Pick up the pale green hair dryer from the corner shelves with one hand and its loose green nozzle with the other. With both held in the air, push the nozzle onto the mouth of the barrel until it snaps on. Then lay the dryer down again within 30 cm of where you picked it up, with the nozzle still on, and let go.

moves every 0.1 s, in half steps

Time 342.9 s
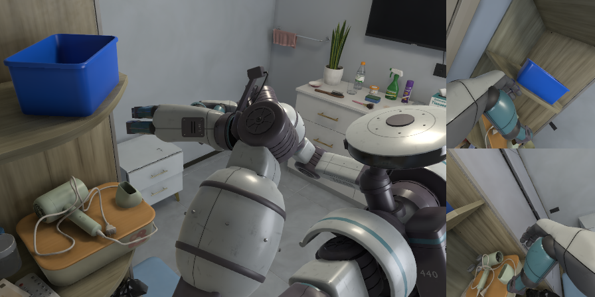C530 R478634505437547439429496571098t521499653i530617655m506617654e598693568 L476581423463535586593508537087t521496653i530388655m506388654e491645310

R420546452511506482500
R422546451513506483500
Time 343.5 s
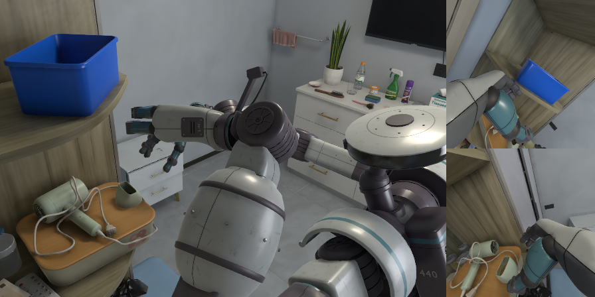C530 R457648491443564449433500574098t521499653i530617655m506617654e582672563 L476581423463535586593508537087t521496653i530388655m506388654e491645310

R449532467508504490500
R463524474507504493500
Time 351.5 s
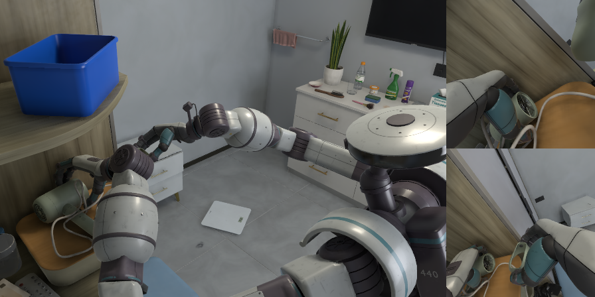C530 R444652499435554447445514582067t521514654i530601655m506603654e580671562 L401665468449586498575543450087t521495653i530388655m506388654e466676352

Lt501491500i500508500m500508500
Lt501489500i500503500m500501500
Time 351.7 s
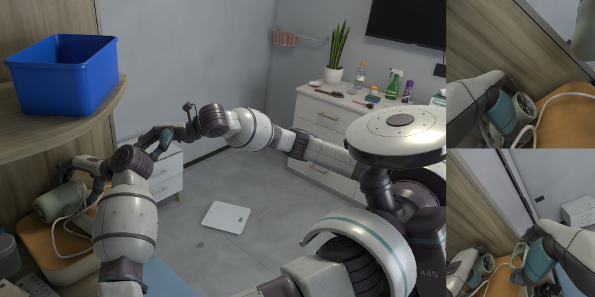C530 R444652499435555447445514582067t521514654i530601655m506603654e580671562 L401665468449586498575543450079t521491653i530391655m506391655e466676352

Lt501489500i500498500m500498500
Lt500493500i500506500m500504500
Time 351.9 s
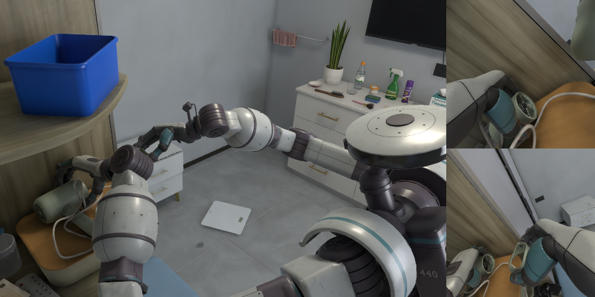C530 R444652499435555447445514582067t521514654i530601655m506603654e580671562 L401665468449586498575544450075t521488653i530392655m506392655e466676351

Lt502473497i500522499m500513499
Lt503454489i500535495m500520497
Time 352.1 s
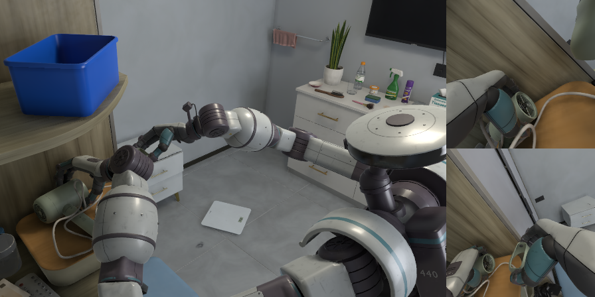C530 R444652499435555447445514582067t521514654i530601655m506603654e580671562 L401665468448586498575544450072t522486653i530393655m506392655e466676351

Lt505445484i499539493m500522496
Lt505445483i499539492
Li500540492m501522495
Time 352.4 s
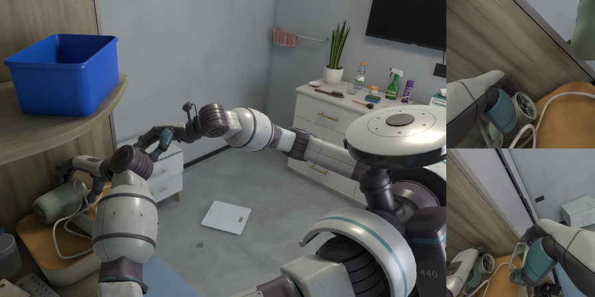C530 R444652499435555447445514582067t521514654i530601655m506603654e580671562 L401665468449586498575544450070t522485653i530394655m506394655e466676352

Lt505444482i500541492m501524495
Lt505443481i500542491m501525495
L500498500
L502492498t505442481i499543491m500526495
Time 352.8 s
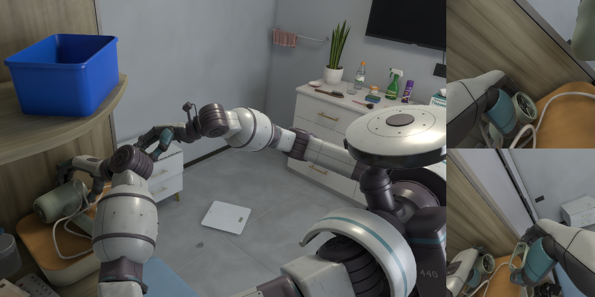C530 R444652499435555447445514582067t521514654i530601655m506603654e580671562 L401665468449586498575544450070t522485653i530395655m506394655e466676352

R498498498 L504484497
R495494495496502501500 L509470494504498499500t505440480i499543490m500526494
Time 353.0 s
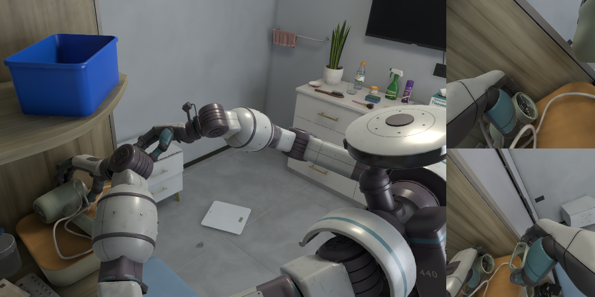C530 R444652499435555447445514582067t521514654i530601655m506603654e580671562 L401665468449586498575543450070t522486654i530395655m506395655e465676352

R490488492492502499500 L515458491509496494500
R483480483486504499500 L518458487517494491500
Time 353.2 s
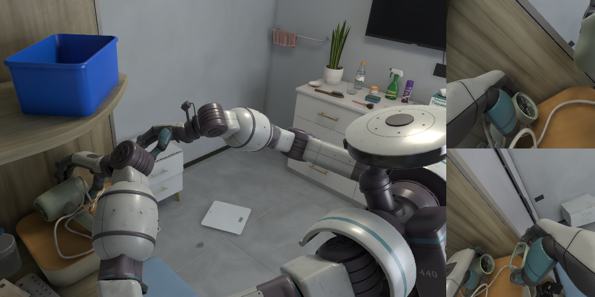C530 R443651498435553446445516582067t521514654i530601655m506603654e579671561 L403660467450587500576544452070t523486654i530395655m506395655e465675352

R475470476482504499500 L519464484522490486500e501500496
R470466471478506500500 L519470480525488483500
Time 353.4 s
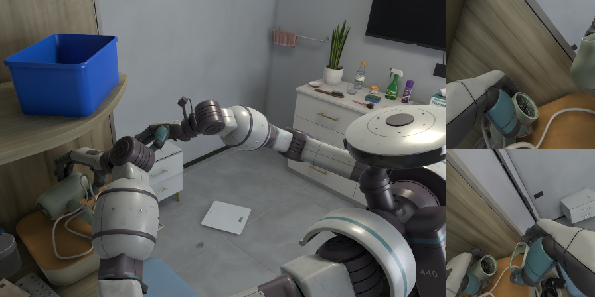C530 R440648496434550444447522582067t521514654i530601655m506603654e576670559 L405657466454589506580544459070t523486654i530395655m506395655e466675351

R466462470476506502500 L519472482527486483500
R466462470474506503500 L519472482527486483500
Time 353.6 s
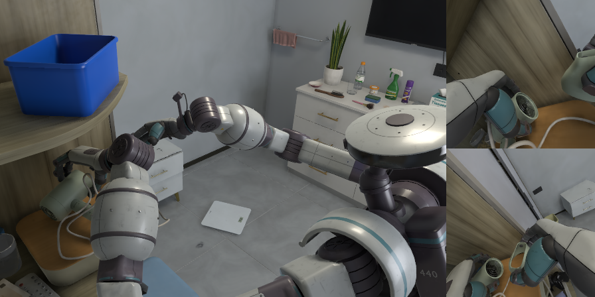C530 R437645494433546442448527581067t521514654i530601655m506603654e572670555 L406655465458590511583543465070t523486654i530395655m506395655e466675350

R468462469474504501500 L521472484527486481500
R468462469474504501500 L521472484527488481500
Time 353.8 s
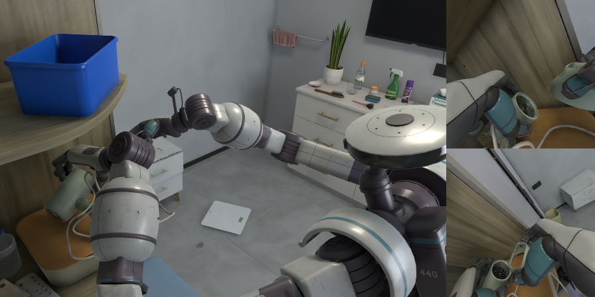C530 R433640489432538438450536578067t521514654i530601655m506603654e568669552 L409652463465591521588540476070t523486654i530395655m506395655e466674348

R468464469476506500500 L521472484527488481500
R468464469476506500500e468486467 L521472482525486481500
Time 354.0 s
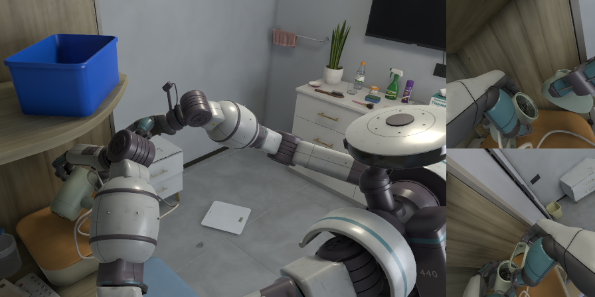C530 R430637487431534436450542576067t521514654i530601655m506603654e564668548 L411650462469591527591537481070t523486654i530395655m506395655e467674347

R468464467476506500500e476464478 L521470484525486483500
R468468467476504500500e483450487 L522472486525488483500
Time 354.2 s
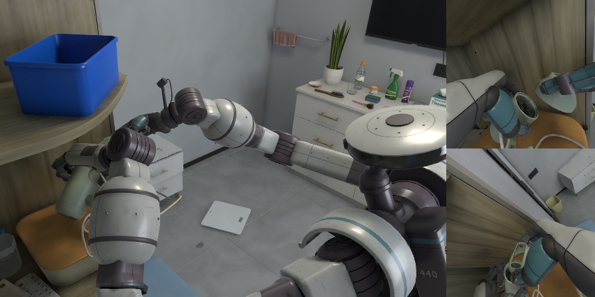C530 R426632482429527435453550572067t521514654i530601655m506603654e561665545 L414646460474590536595531492070t522486654i530395655m506395655e468674346

R472474467478504500500e488450490 L520474486523488484500
R478490467484502501500e493460493 L514480489516492487500
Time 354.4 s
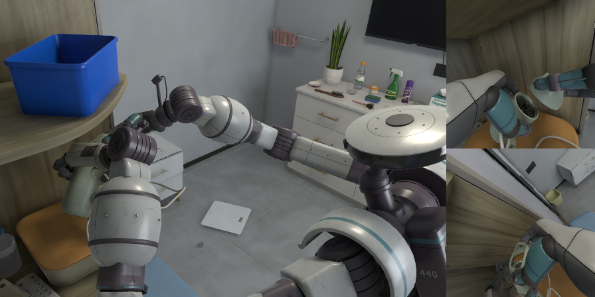C530 R423629480429523434453555569067t521514654i530601655m506603654e560660544 L416644460477588542596527497070t522486654i530395655m506395655e468674344

R484506468490502500500e498464498 L509486494509496492500
R492514477e503470504 Li500543490m501526494
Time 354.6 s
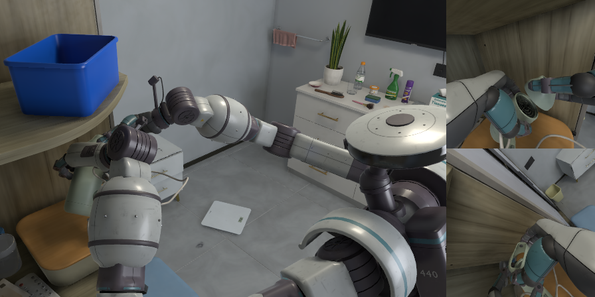C530 R421629476428519433454558567067t521514654i530601655m506603654e560656544 L417642459479586546597523501070t522486654i530395655m506395655e468673344

R497514482e503478504
R500508490e505482505
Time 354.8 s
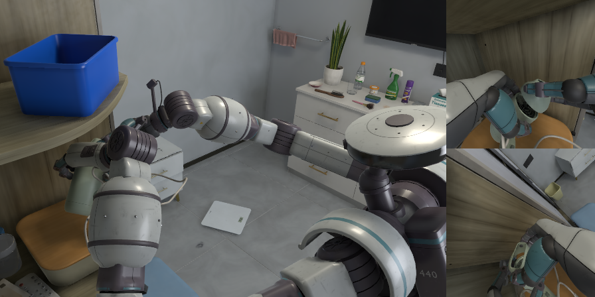C530 R420631474428519433454559566067t521514654i530601655m506603654e560654544 L417642459479586547597523501070t522486654i530396655m506395655e468674344

R501506496e505484505 L502498500
Rt507556482m500479496e505486505
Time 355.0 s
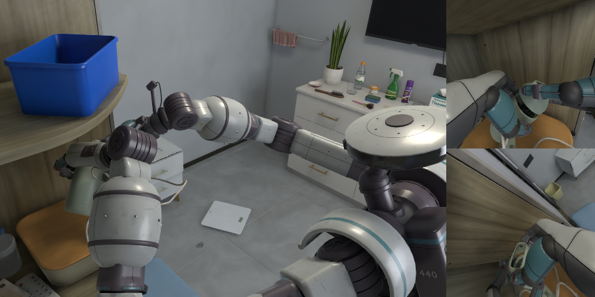C530 R420631473428519434454559566067t521514654i530601655m506603654e560652545 L417642459479586547597523501070t522486654i530396655m506395655e468674344

hold
hold
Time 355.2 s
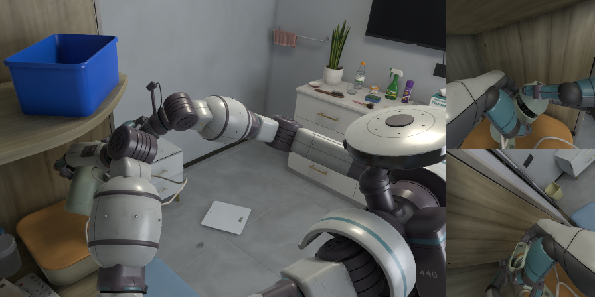C530 R420631473428519433454559566067t522514653i529602655m505603655e561651545 L417642459479586547597523501070t522486654i530396655m506395655e468674344

R500498500
hold
hold
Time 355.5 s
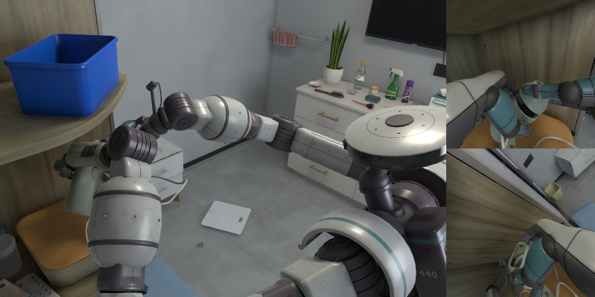C530 R420631473428519433454559566067t522514653i529602655m505602655e561651545 L417642459479586547597523501070t522486654i530396655m506395655e468674344

hold
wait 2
R501502496504502501500t504556483i500461491
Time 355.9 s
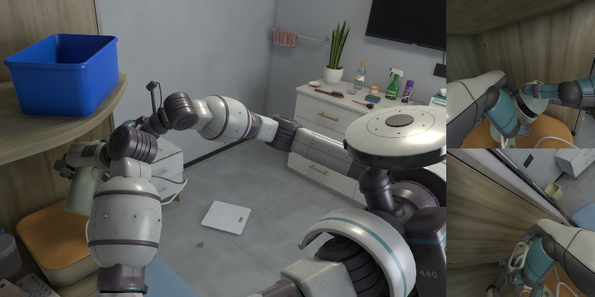C530 R420631473428519434454559567067t522514653i529602655m505602655e561651545 L417642459479586546597523501070t522486654i530396655m506395655e468674344

R501506492506502501500
R502510487508502501500e500488498
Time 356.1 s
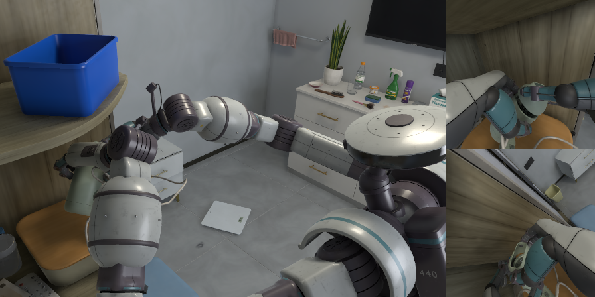C530 R420632472427520435455557568067t522514653i530601655m505603655e560651545 L417642459479586546597523501070t522486654i530396655m506395655e468674344

R500514490508502501500e500480498
R500514488e500476498
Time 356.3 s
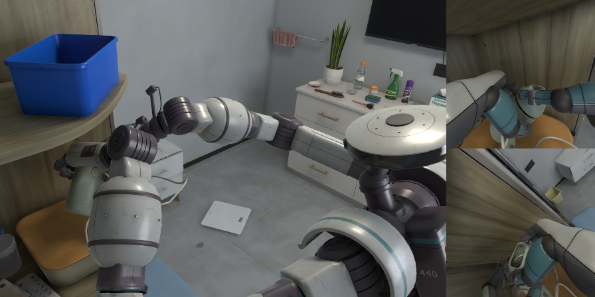C530 R419634471426522436455555571067t522514653i530601655m505603655e560649544 L417642459479586547597523501070t522486654i530396655m506395655e468673344

R498516488e500480498
R497514486e500482500 Le497506507
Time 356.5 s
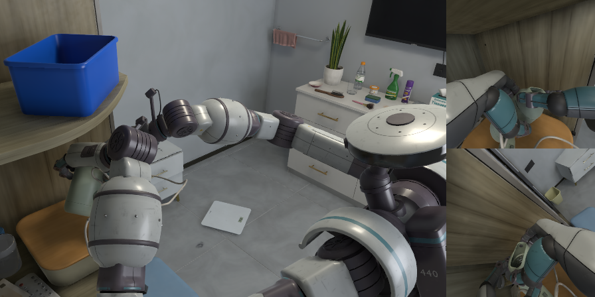C530 R419635470426522436455555571067t522514653i530601655m505603655e561647545 L417642459479586546597523501070t521486654i530396655m506395655e469673343

R497516482e500484498
R496522478e497482494
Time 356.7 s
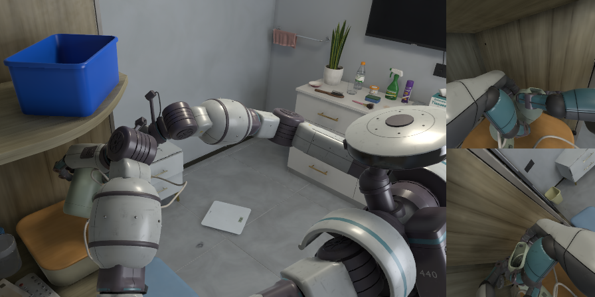C530 R419636469426522436455555571067t523514653i530602655m505602655e561645545 L417643458479586546597522501070t519486653i530396655m506395655e468674344

R495522474e494482491 L505490503500500500500
R495524470e494482489
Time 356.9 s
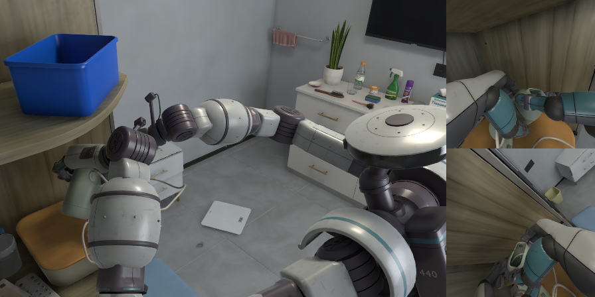C530 R419637469426522437455554571067t525514653i530602655m506602655e561642545 L416643458479587546598522502070t516486653i530396655m505394655e468674344

R494528469e489486486
R492528467e489488486
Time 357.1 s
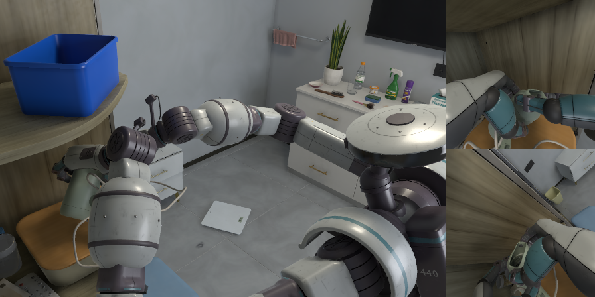C530 R419638468425521437455554571067t526514653i531601655m506602655e562640545 L416644457480587545598522503070t513485653i529396655m505393655e469673343

R492530469e489490486
R491522471e489492486
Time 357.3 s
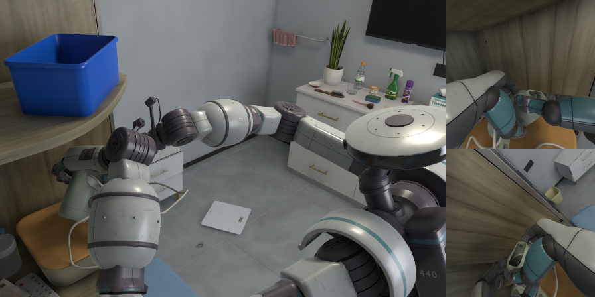C530 R419639467425521437456554571067t528514653i531601655m506601655e562639545 L416644457480587545598521503070t511485652i529396655m504393655e468674343

R493518471
hold
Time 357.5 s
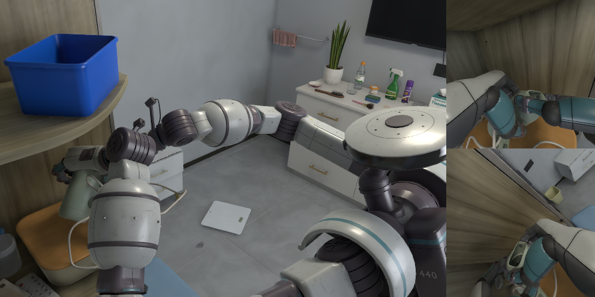C530 R419639467425521437455554571067t528514653i531601655m506601655e562639545 L416644457480587545598521503070t510485652i529396655m504393655e468674344

hold
hold
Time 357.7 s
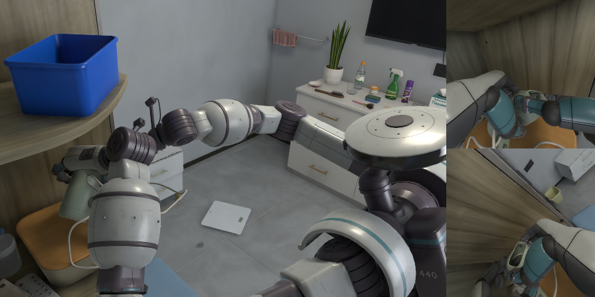C530 R419639467425521437455554571067t528514653i531601655m506601655e562638545 L416644457480587545598521503070t510485652i529396655m504393655e468674344

R494514477
R495506485
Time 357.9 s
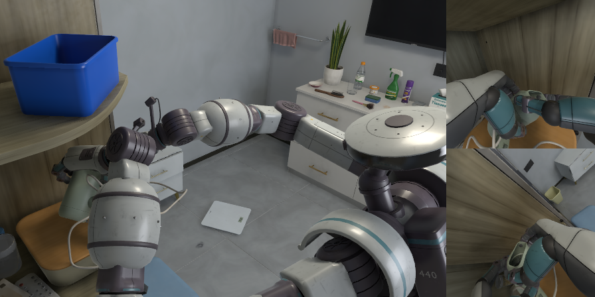C530 R419639467425521437455554571067t528514653i531601655m506601655e562638545 L416644457480587545598521503070t511485652i529396655m504393655e468674344

R497496492
R500490500
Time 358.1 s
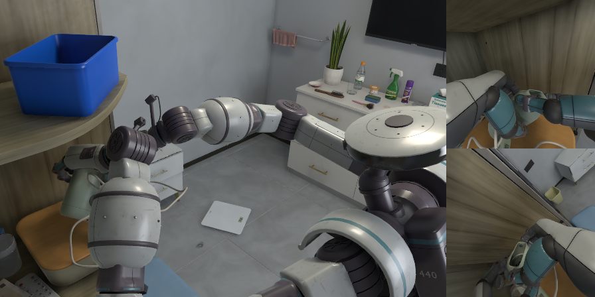C530 R419637468426522437455554571067t526514653i531601655m505601655e563638545 L417643458480587546598522503070t513485653i530396655m505393655e468674344

R501486504
R501484508 L505490505
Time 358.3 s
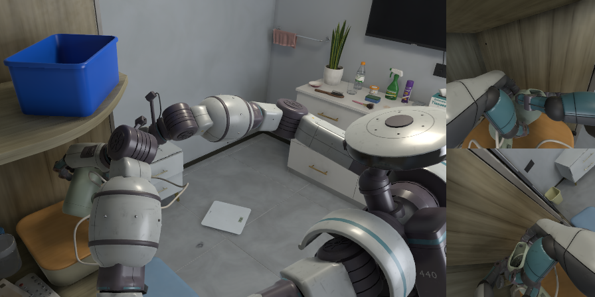C530 R419636469426522436455554571067t524514653i530601655m505602655e563637546 L417642458479586546598522502070t517486653i531396655m506394655e468674345

R501488506t503557482i499462491m501480495
R501492504 Lt508439480
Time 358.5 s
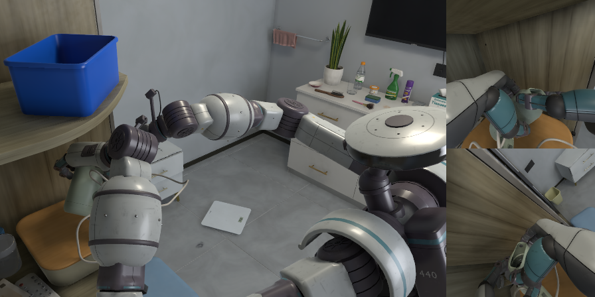C530 R419635470426522436455555571067t523514653i530601655m505602655e563636546 L417642459479586546597522502070t519486653i531396655m506395655e468674345

R500494502500500500500
hold
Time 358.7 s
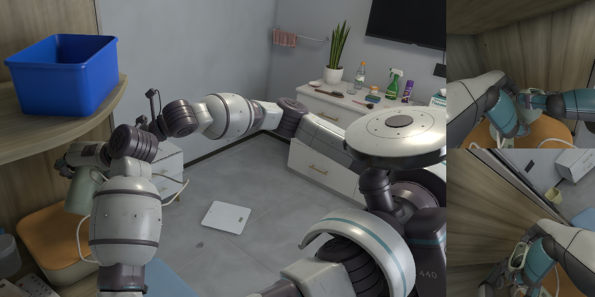C530 R419635470426522436455555571067t523514653i530601655m505602655e564636546 L417642459479586546597523502070t519486653i531396655m506395655e468674345

hold
Rt506557482 Lt505439480
R500500500
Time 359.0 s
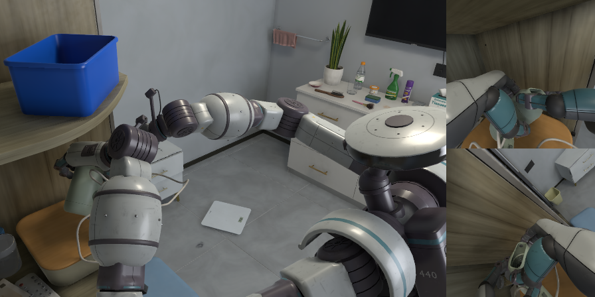C530 R419635470426522436455554571067t523514653i530601655m505602655e563636546 L417642459479586546597523502070t519486653i531396655m506395655e468674345

hold
hold
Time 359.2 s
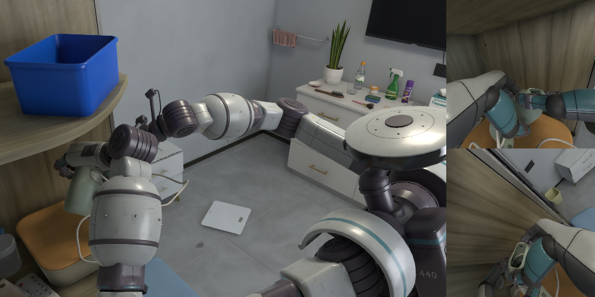C530 R419635470426522436455555571067t523514653i530601655m505602655e563636546 L417642459479586546597523502070t518486653i531396655m506395655e468674345

hold
Rt506550487i499468494m501482496
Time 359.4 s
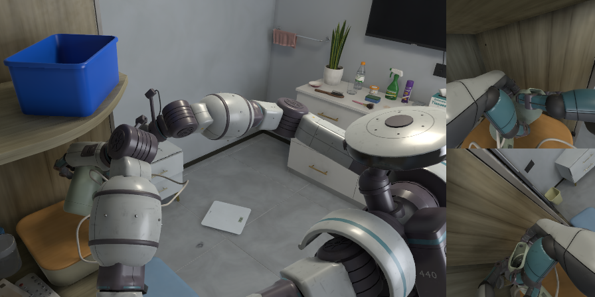C530 R419635470426522436455555571067t523514653i530601655m505602655e563636546 L417642459479586546597523502070t518486653i531396655m506395655e468674345

Rt502522498i500486499m500492499
Rt500499500i501500500m500500501 Lt504439480
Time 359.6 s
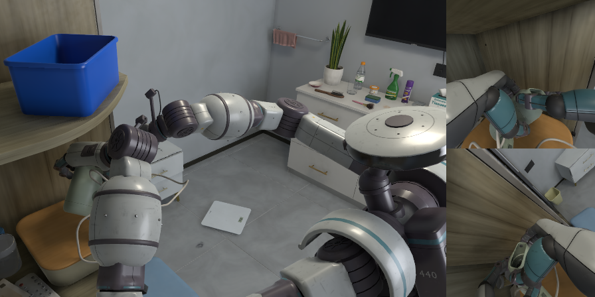C530 R419635470426522436455554571069t523513654i530602655m505602655e563636546 L417642459479586546597522502070t518486653i531396655m506394655e468674345

Ri500501500m500501500
hold
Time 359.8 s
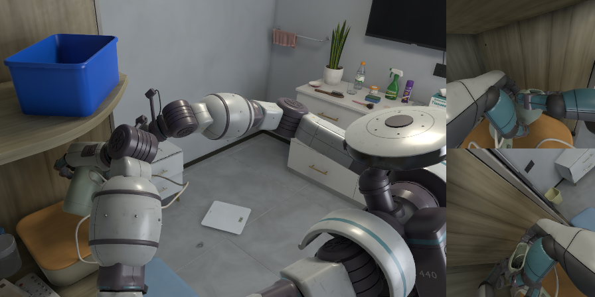C530 R419635470426522436455555571072t522511653i530603655m505604655e563636546 L417642459479586546597523502070t515486653i531396655m506394655e468674345

R502498500t501501500i500501500m500501500
Rt500496500i500506500m501506500
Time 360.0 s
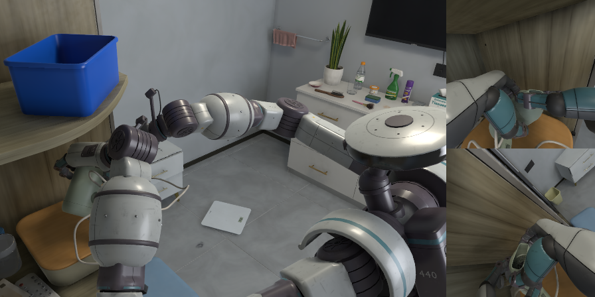C530 R419635470426522436455555571073t523511653i530603655m505605655e563636546 L417642459479586546597523502070t514486653i531397655m506394655e468674345

R505496505t500491499i500510500m501510499
R508492511t499490499i500511500m501512499
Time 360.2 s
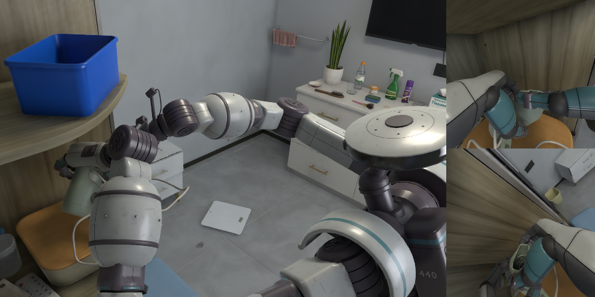C530 R420634470426522436455555571081t522508653i530608655m505610655e564636546 L417642459479586546597523502070t513486653i531397655m507394655e468674345

R514486520t499493500i500509500
R520480529t499498501i500504500m500503500
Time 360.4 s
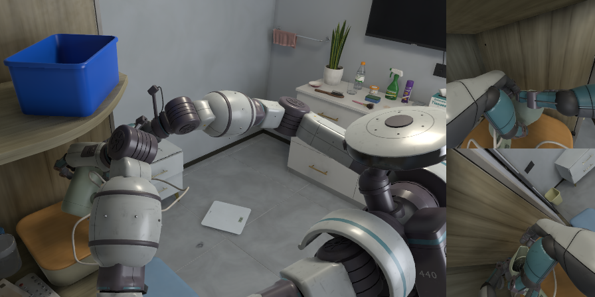C530 R421633472426522436455555571094t522502653i530615655m506617654e565635547 L417642459479586546597523502070t513486653i531397655m507394655e468674345

R526478534i500501500m500499500 L498500502494502501500
R528478533t500502500i500498500m500498500 L497504505489504506500
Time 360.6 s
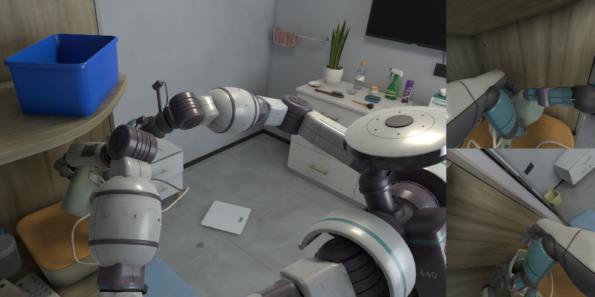C530 R424630476426522436455555571094t521502654i530616655m506616654e568635550 L417642459479587545597524500070t513486653i531397655m507394655e468674345

R530484531m500497500 L491510508482506511500
R529490527i500497500 L485516509476508514500
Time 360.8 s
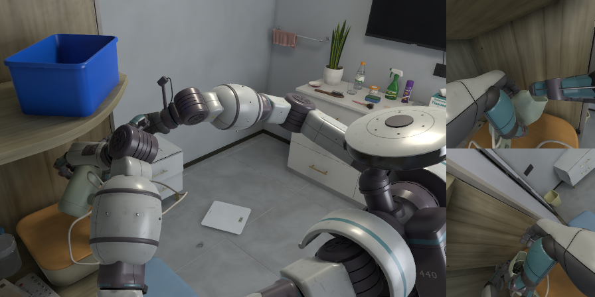C530 R426629479426522436455555571092t521503653i530615655m506615654e571634553 L416643460477588541596527497070t513486653i531397655m507394655e467674346

R529494525i500498500m500498500 L484522511473510517500
R529496523 L484522513471512518500t510439481
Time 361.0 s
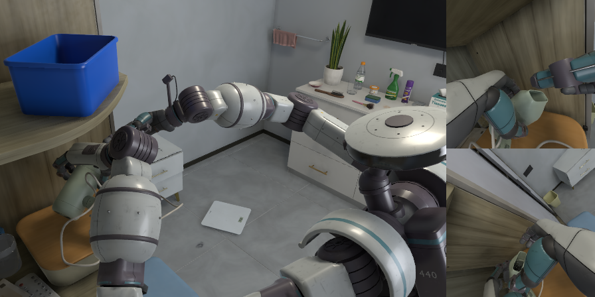C530 R430628482426522436455555571090t521503653i530613655m506614654e573634555 L414647461471591531594533489070t513486653i531397655m507394655e467674347

R531496523 L484522515471512518500
R530496521 L484520515471512518500
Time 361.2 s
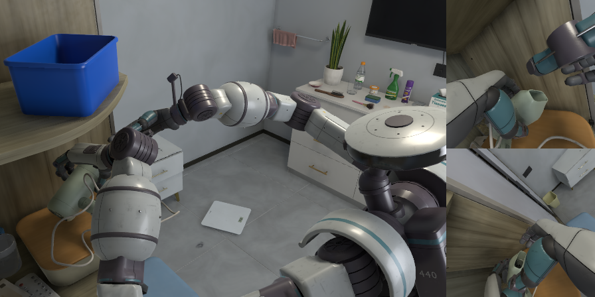C530 R433628485426522436455555571090t521503653i530613655m506613654e576635558 L411649462467591523591538482070t514486653i531397655m507394655e466674348

R531496523 L484522515471512518500
R530496521 L484522515471512518500
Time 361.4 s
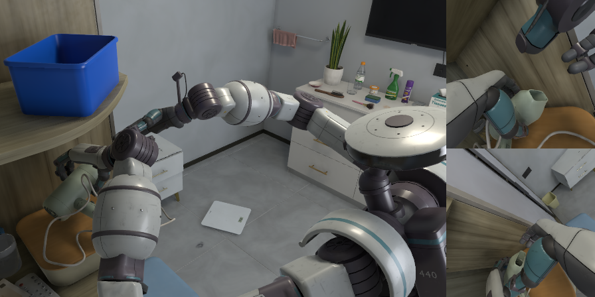C530 R436628487426522436455555571090t521503653i530613655m506613654e579635560 L409652463462591515587541474070t514486653i531397655m507394655e466674350

R530494521 L482522515471512518500
R532496519 L483520517471510518500
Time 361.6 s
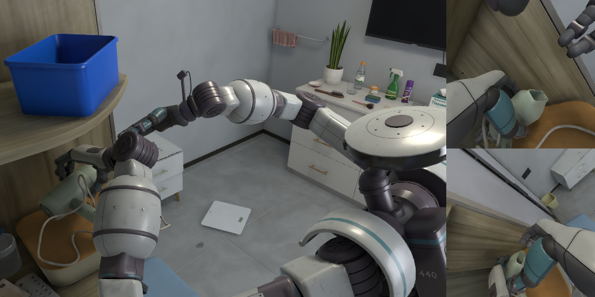C530 R439627489426522436455555571090t521503653i530613655m506613654e582635562 L407654464456590507583543466070t515486653i531397655m507395655e465674351

R530496519e530492519 L484522515470510516500
R527498515e523492514 L487526517472510515500
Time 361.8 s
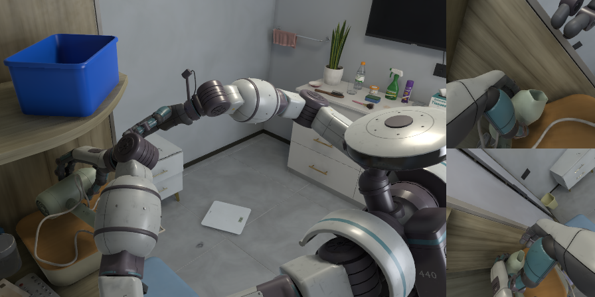C530 R442627491426522436455555571090t521503653i530613655m506613654e585635565 L405657466452588500580544458070t515486653i531397655m507395655e464675353

R521496513 L488530512480508512500
R513496504 L489532508489504508500
